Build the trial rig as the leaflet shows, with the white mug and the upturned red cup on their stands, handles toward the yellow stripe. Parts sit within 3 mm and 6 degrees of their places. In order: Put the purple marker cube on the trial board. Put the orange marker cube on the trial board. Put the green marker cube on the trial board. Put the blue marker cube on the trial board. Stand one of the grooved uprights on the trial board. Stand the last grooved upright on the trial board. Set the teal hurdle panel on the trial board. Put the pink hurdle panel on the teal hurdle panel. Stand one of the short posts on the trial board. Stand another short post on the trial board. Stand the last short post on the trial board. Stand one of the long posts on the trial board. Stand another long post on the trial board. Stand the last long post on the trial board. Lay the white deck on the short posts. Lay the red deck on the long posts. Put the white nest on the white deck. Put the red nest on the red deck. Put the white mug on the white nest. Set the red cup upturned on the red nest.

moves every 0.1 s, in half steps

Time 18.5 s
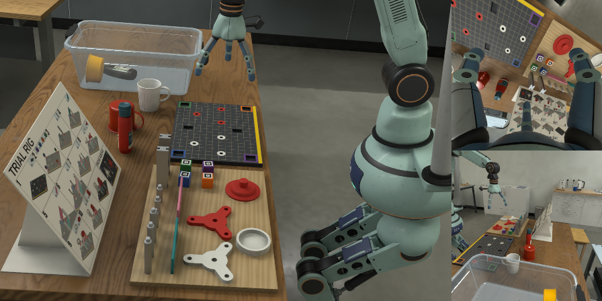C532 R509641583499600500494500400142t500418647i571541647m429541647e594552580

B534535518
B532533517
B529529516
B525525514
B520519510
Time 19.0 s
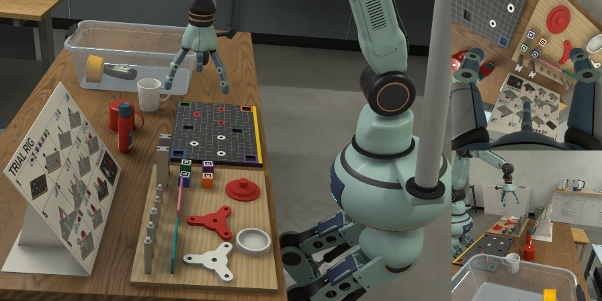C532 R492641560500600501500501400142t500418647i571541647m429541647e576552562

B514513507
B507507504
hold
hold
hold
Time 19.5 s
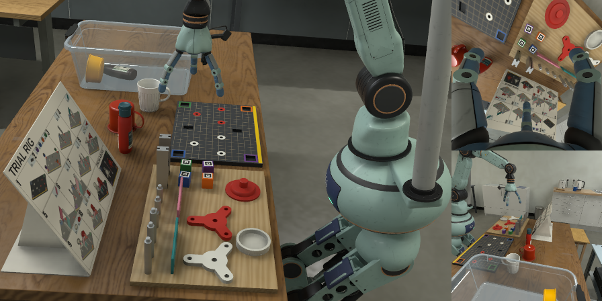C532 R490641557499600500501500400142t500418647i571541647m429541647e572552558

hold
hold
hold
hold
R508514503t500512500i490494500m510494500
R516532508500498500500
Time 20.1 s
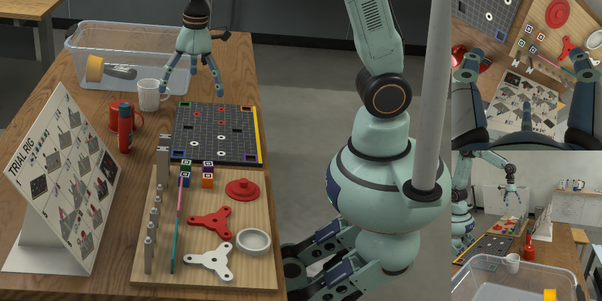C532 R490642557499600500501500400142t500420647i569540647m431540647e572552558

R526556511500496500500t500511500i491495500m509495500
R534576514500494500500t500507499i491495499m509495499
R535588515500492500500t500506500i491495500m509495500
R535592515500492500500t500505500i491495500m509495500
R532596513500492500500t500506500i490494500m510494500
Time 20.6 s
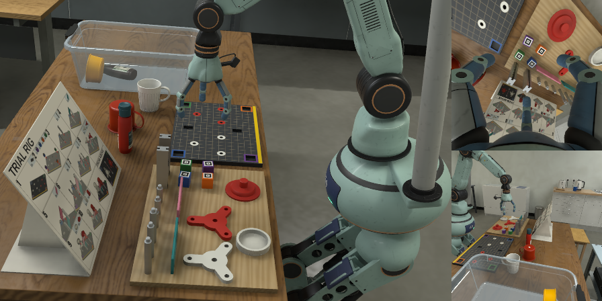C532 R499663561500600500507500400109t500435647i553531647m447531647e571552559

R526596511500492500500t500507500i490494500m510494500
R521596508500492500500t500508500i490494500m510494500
R515588507500494500500t500508500i490494500m510494500
R510570504t500508500i490494500m510494500
R506552501t500508500i490494500m510494500
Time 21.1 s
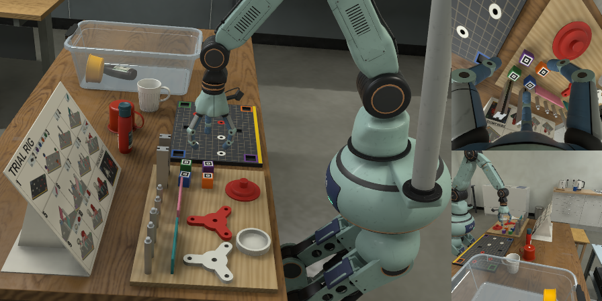C532 R504687563500600500513500401079t500447647i539522647m461522647e560559560

R502532501t500508500i489494500m511494500
R502520501t500511500i495497500m505497500
R502510501t500512500i495497500m505497500
R500506500t500512500i497498500m503498500
Rt500502500i495497499m505497499
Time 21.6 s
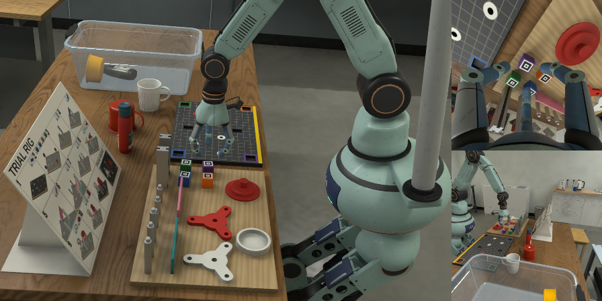C532 R504692563500600500513500401053t500462647i529517647m471517647e556561561

Rt500509497i485492495m515492495
Rt500504499i496498499m504498499
Rt500511498i491495497m509495497
Rt500500501i507504502m493504502
R500510500i507504502m493504502e500510500
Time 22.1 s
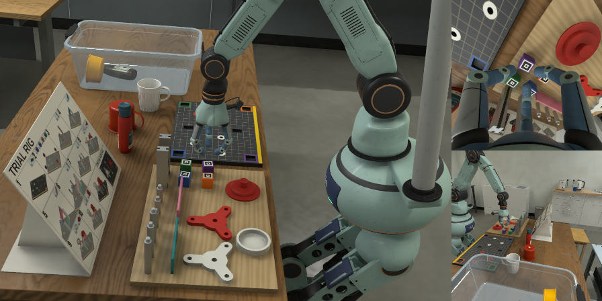C532 R504692563500600500513500401033t500472645i520511644m480511644e556561561

R502524501e500526500
R502532501e503534499
R500526500e503530499
R498512499
hold
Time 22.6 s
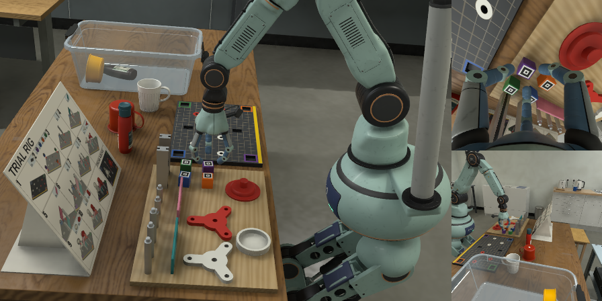C532 R504699563500600500513500401047t500468646i527516647m473516647e556567561

hold
hold
hold
R499512502501498498500
R497526501
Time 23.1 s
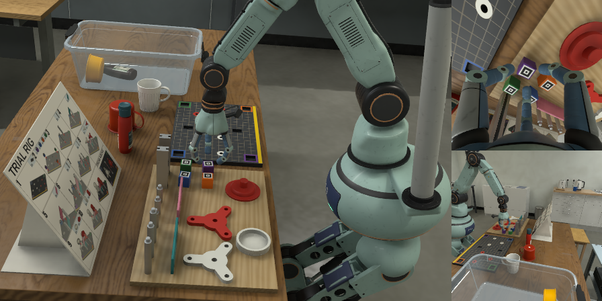C532 R504699563500600500513500401047t500468646i527516647m473516647e555568561

R497528501
R500522500
R500516500
R500512500
hold
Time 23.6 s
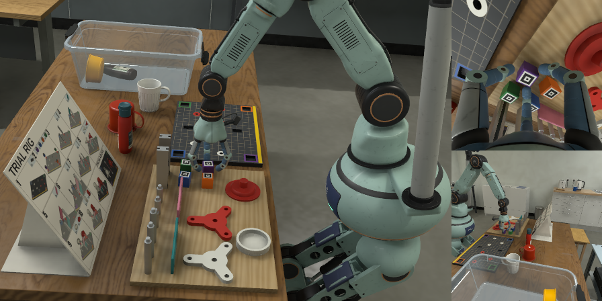C532 R503705563501600500513500401047t500468646i527516647m473516647e552571561

hold
hold
Rt500504500i496498500m504498500
hold
Rt500504500i496497500m504497500
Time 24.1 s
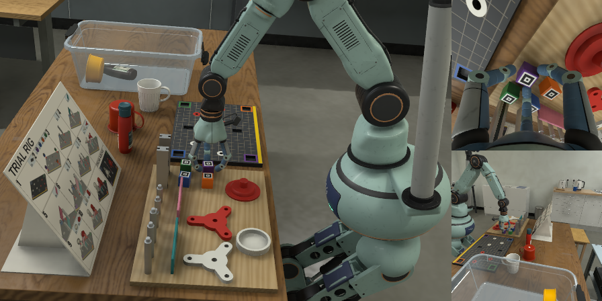C532 R503705563501600500513500401040t500472646i524514647m476514647e551571561

Rt500504500i496497500m504497500
Rt500504500i496497500m504497500
Rt500504500i496498500m504498500
Rt500504501i499500500m501500500
Rt500504501i500501500m500501500
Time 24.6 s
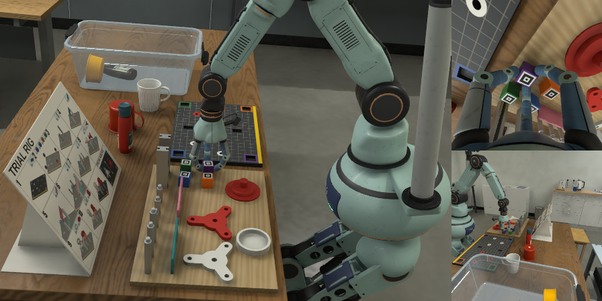C532 R503705563501600500513500401032t500477647i522512647m478512647e551571561

Rt500504500
hold
Rt500504498i493496497m507496497
Rt500507497i487492495m513492495
Rt500510495i484490492m516491492
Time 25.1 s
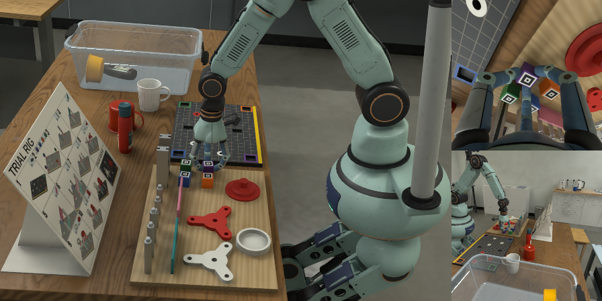C532 R503705563501600500513500401028t500480646i521511646m479511646e551571561

Ri485492493m515492493
R503492502
R509478508i485494494
R528470522500502500500
R554470543500506500500m515494494
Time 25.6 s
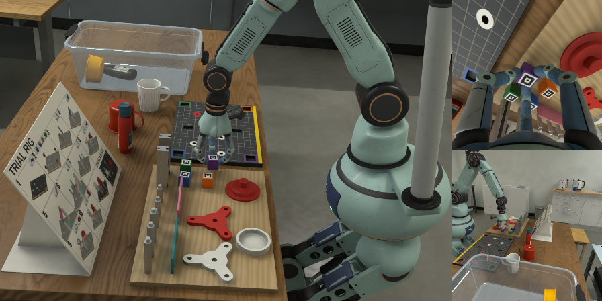C532 R508701567500600500512500401027t500481646i520511646m480511646e555568562

R570478555500508500500
R578486560500510500500
R580494564500510500500
R580500564501510498500
R570506555501508498500
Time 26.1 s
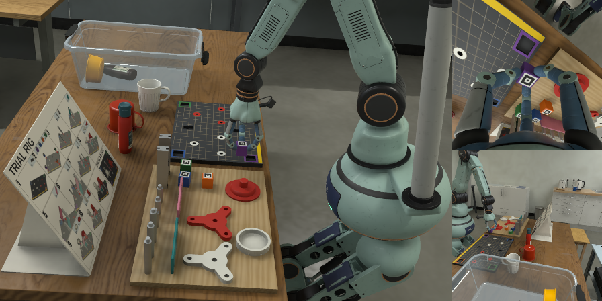C532 R529698583500600500503500400027t500481645i520511646m480511646e568561567

R553514540501506498500
R534518526
R514518511
R504514505
R500510500
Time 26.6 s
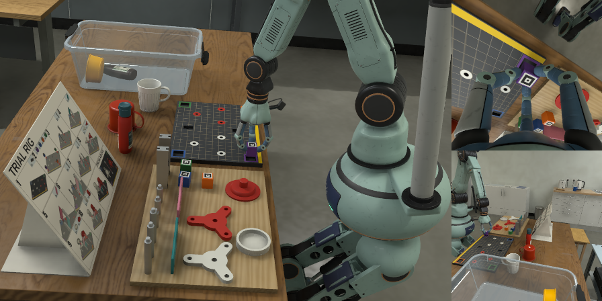C532 R535702588501600500501500400027t500481645i520511646m480511646e567561570

hold
R500502500t500508497i484494493
hold
hold
hold
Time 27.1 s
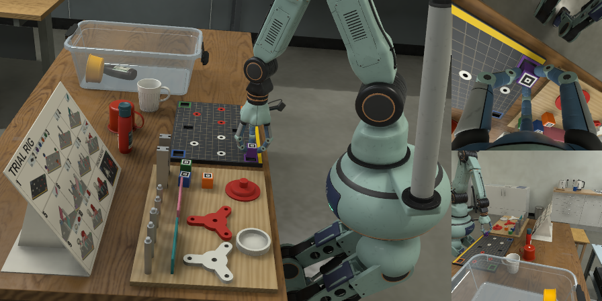C532 R535703588501600500502500400027t500481646i520511646m480511646e566562570

R500508500
R500514500
R500514500
R502512501500502500500m516494493
R502512501
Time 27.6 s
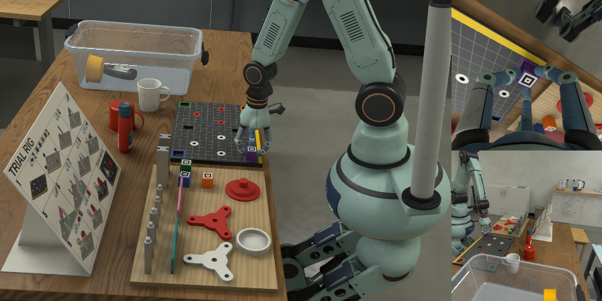C532 R535706588501600500501500400027t500481646i520511646m480511646e564563572

R500512500497500501500
R500512500
R499510502497500501500
hold
hold
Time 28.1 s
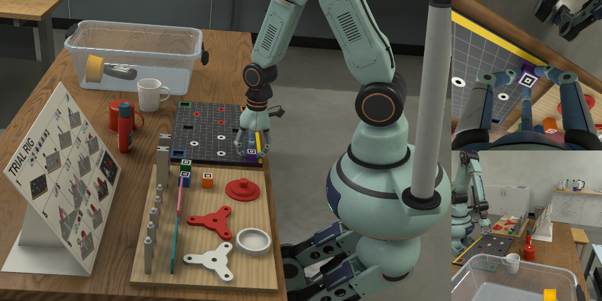C532 R535708588500600498501498400028t500481646i521512646m479512646e562565573

hold
Rt500504499i492497497m508497497
Rt500499500i499500500m501500500
Rt500498500i502501500m498501500
Rt500496500i503502500m497502500
Rt500489500i507504500m493504500
Ri507505500m493505500
Ri504503500m496502500
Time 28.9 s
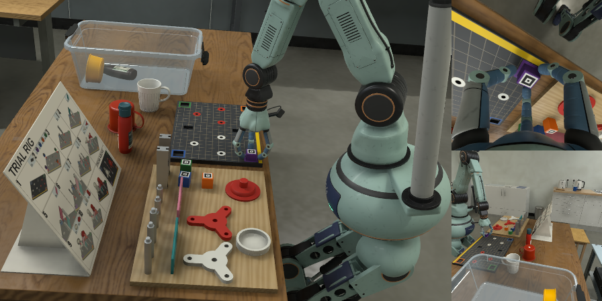C532 R535708588500600498501498400046t500471646i528516647m473516647e561565573

Rt500497501i501501500
hold
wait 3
R500488500
R500470500
R489458484
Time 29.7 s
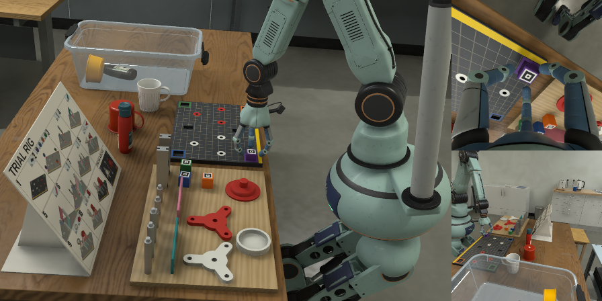C532 R535704588500600498501498400048t500469647i528516647m472516647e564563572

R466458456
R446464431500498500500
R436474421501496498500
R436484418
R434490417500498500500
